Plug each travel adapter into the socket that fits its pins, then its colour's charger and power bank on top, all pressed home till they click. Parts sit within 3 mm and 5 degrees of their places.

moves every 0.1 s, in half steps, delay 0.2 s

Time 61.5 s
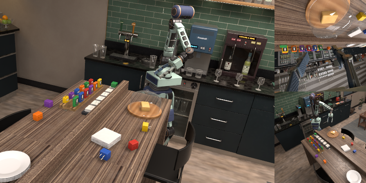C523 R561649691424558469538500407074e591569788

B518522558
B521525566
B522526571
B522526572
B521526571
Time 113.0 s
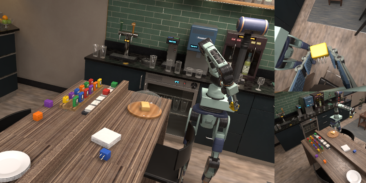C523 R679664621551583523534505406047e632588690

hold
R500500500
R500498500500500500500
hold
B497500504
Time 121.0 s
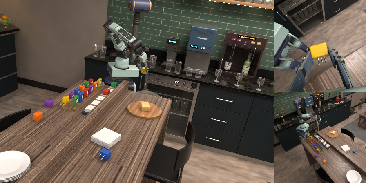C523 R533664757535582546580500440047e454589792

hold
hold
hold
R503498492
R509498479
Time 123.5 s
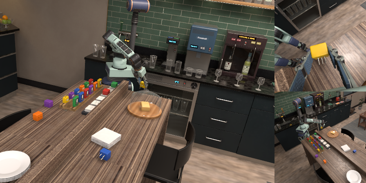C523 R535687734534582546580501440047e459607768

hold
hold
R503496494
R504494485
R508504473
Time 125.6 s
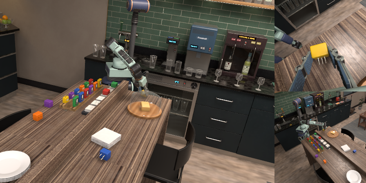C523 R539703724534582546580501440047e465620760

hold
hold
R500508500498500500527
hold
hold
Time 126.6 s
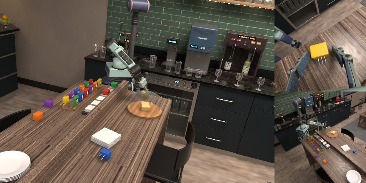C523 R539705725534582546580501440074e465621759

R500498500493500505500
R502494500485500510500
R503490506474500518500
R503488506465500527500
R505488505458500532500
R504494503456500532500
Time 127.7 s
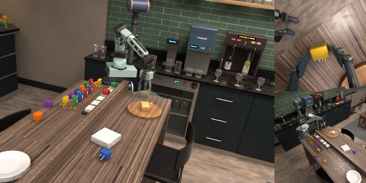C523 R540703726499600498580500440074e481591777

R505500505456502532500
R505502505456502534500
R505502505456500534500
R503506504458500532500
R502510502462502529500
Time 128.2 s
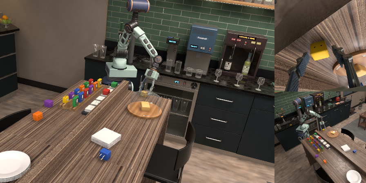C523 R541702728469585458580500440074e504585788

R502510502471502522500
R502506502480500515500
hold
R500500500496500503460
R500500500500500500460
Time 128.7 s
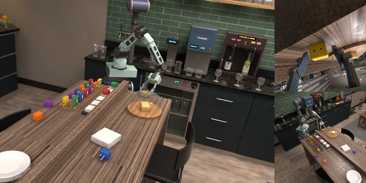C523 R542704729451558435580500440074e523594788

R500502500502500500460
R500500500500500500460
R500500500500500500460
R500500500500500500490
R500500500500500500490
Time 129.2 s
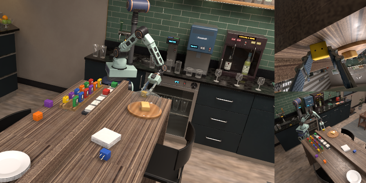C523 R542704728451557434580500440047e523594788

R500500500500500500490
hold
hold
R500494500
R498484500500500498500
R489464495499502492500
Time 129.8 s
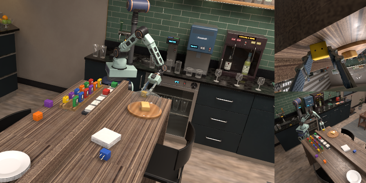C523 R542704728451557434580500440047e523594788

R480448487500504482500
R464436471500508468500
R450432456500510456500
R437434440501512449500
R428438429501514447500
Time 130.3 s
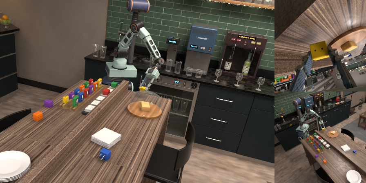C523 R535690722462567436575481436047e507580797

R422448428503516447500
R417454435507516449500
R410458448510516452500
R408462460510518454500e430490521
R408468464510518456500e424500506
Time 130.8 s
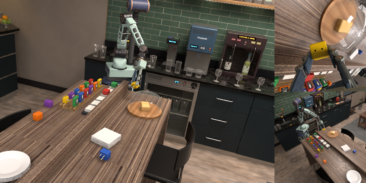C523 R516677706488582444551456426047e488572808

R404472462514520456500
R403478457518520453500
R402480449522522453500
R401488443526522452500
R405500440528522452500
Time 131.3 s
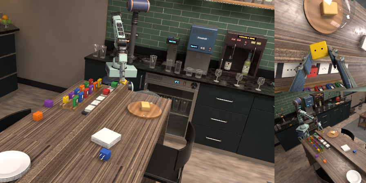C523 R488668693518589457511455411047e461576804

R407516440530524454500
R414534443531524460500
R427552451529522464500
R443568463526518470500
R460568475521514479500
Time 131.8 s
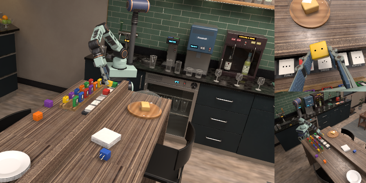C523 R465673679545586475480482404047e442596786

R480552485513508488500
R491534493505504495500
R496520499
R500510500
hold
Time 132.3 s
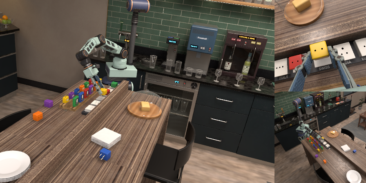C523 R458687674556581483470500404047e437620772

hold
hold
hold
R500494500
R500486500
R502472502500500502500
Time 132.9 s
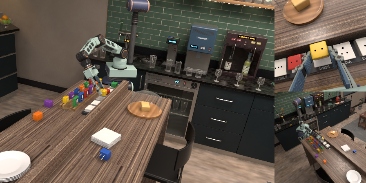C523 R458688674556581483470500404047e437619772

R507458505499500506500
R516444516496498517500
R530438530494494529500
R551440548491492542500
R565448560491490550500
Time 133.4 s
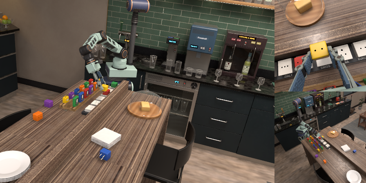C523 R462676677546587481473494404047e441605778

R572458571493490553500
R577470576495490555500
R581480578497488555500
R583486578499488555500
R583496578502490556500e581472535
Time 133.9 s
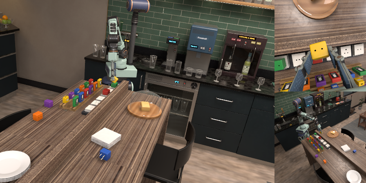C523 R481665696501597476490476403047e468577798

R581506578505490556500
R581518576507490554500
R581526574507492554500
R574542571509494551500
R569558565511494549500
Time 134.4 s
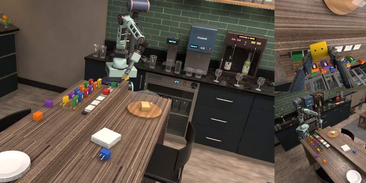C523 R501667716459588476511479403047e484573803

R560574555512494543500
R550584544511496537500
R535590534510498529500
R523588523507498521500
R512566513504500514500
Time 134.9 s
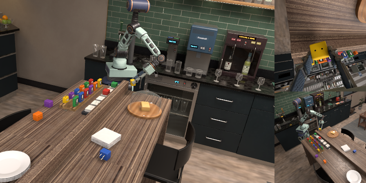C523 R518688732425563480522496403047e510591784

R507542505503500506500
R502520502
R500506502
R500500502500500500500
R500500500
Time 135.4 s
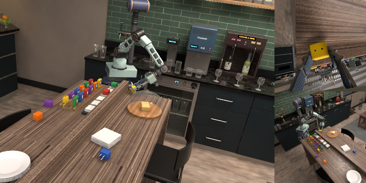C523 R520698734421559482522499403047e517599779

hold
R500506500e497506492
R500514500
R502522500
R502526500
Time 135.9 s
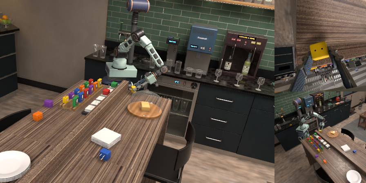C523 R520699734421558482522500403047e517600779

R502522500
R502516500
R500512502
R500512502500498500500
hold
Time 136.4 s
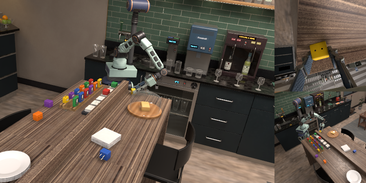C523 R520704734420558481522500403047e518603776

R500512500500500498500
hold
hold
R498512500500500498527
hold
R498506500
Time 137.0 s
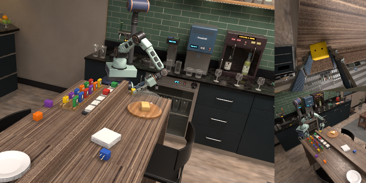C523 R521704734420557481523500403047e519604776

hold
hold
hold
hold
hold
R504494501
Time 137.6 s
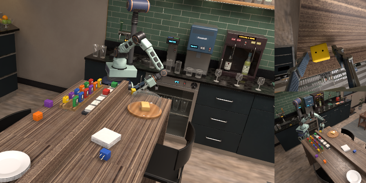C523 R520705734421558481523500403074e519604776

R506490501
R510490501
R510492501500500502500
hold
R500502500
R500504500
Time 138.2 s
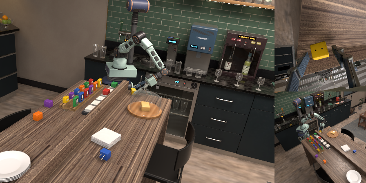C523 R523703734420557481523500403074e520603777

R500502500500500500460
R500500500500500500460
R500500500500500500460
R500500500500500500460
R500500500500500500460
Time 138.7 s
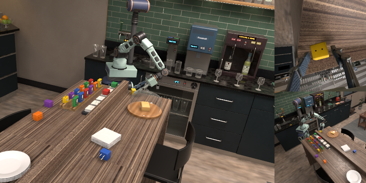C523 R522704734420557481523500403057e520604777

R500500500500500500490
R500500500500500500490
R500500500500500500490
hold
hold
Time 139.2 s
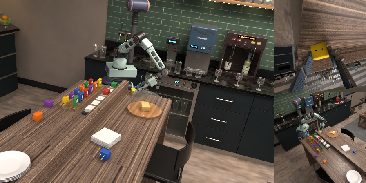C523 R522704734420557481523500403047e520604777

R500492500
R500482500
R498462500500500498500
R496442497499500494500
R487418490496502486500
R478406483495502480500
R466402472494502473500e420424551
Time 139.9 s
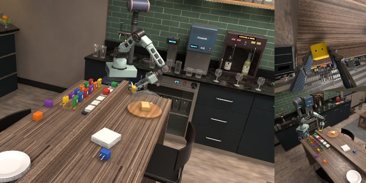C523 R522694734422560481523498403047e514594782

R454410462492504467500
R441422449491506461500
R434434442490506455500
R424446433491506451500
R418460428491508449500
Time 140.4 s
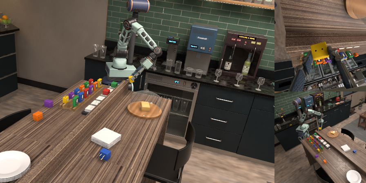C523 R512671725441578479518487402047e496579795

R415474427493510448500
R413484425495510446500
R413498425499510446500
R411508421501512445500e407538454
R415520425503512447500
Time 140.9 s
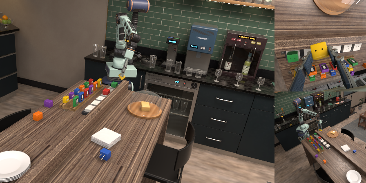C523 R490662706482596477500477403047e477573804

R416530429503510447500
R420546432505510447500
R429558439507510451500
R443568449508508457500
R456570461507508465500
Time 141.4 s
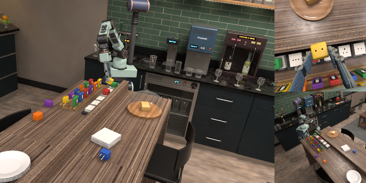C523 R467668685530593480479486403047e450591787

R475558477505506477500
R488540489502502488500
R497522496501502494500
R500512498
R500506500
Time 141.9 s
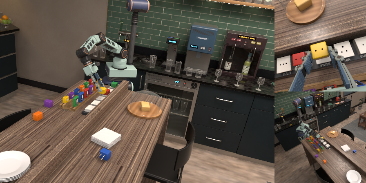C523 R456685676555582484471500404047e437617773

hold
hold
R498506500
R496512501
R496512501
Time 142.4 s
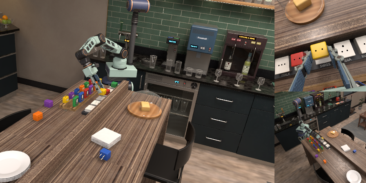C523 R456686676555582483471501404047e437617773

R498510500
R500508500
R502508500
R500508500
R500508500
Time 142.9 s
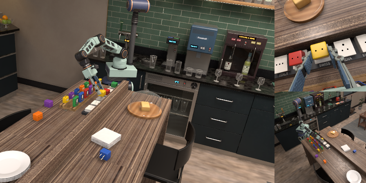C523 R456689676555582483471501404047e436618773

R500508500
R500508500
R500506500
hold
hold
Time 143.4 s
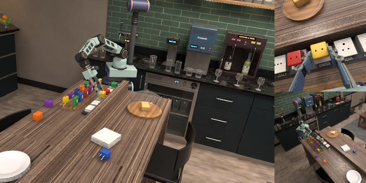C523 R456691676556582484471501404047e436619773

R500508500
R500514500
R500524500
R500534500502498502500
R500540498503498504500
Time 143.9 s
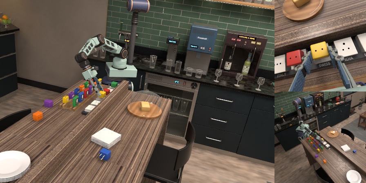C523 R456692676556581483470500404047e435620773

R502546498503500506500
R502552498
R500548498505498505500
R500550498
hold
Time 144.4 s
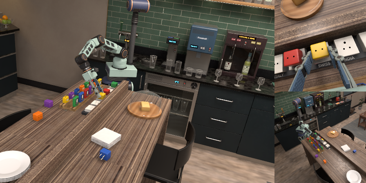C523 R456694676555581483470500405047e435621772

R500542498
R500534498
R500522498503498504500
R500508500502498502500
R500498500
R500492500
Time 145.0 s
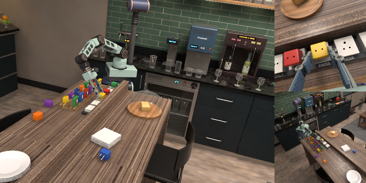C523 R456694676555581483470500404047e435620773

hold
hold
R500492500502498500514
hold
hold
